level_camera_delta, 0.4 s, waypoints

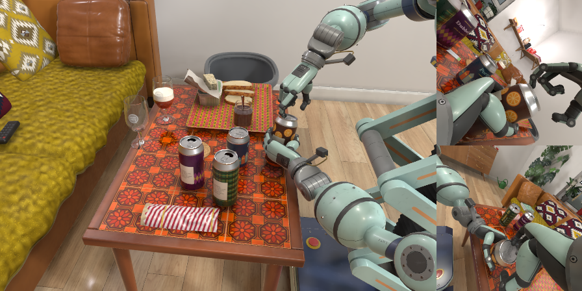R 219 485 806, -1 100 1, -80 0 -59, 39, tips 15 10 113, 15 85 115, 6 43 74, -10 40 66. L 199 554 808, 26 1 96, 96 1 -26, 35, tips 14 -19 124, 20 -74 124, 5 -64 125, -12 -72 121. Camera 641, 1 60 80, 100 -1 0

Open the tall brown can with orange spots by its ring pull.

R505503502501499499485t500500500i502485497m500500500r500500500 L496500498501500498485t507482497i500502500m499503499r500502499
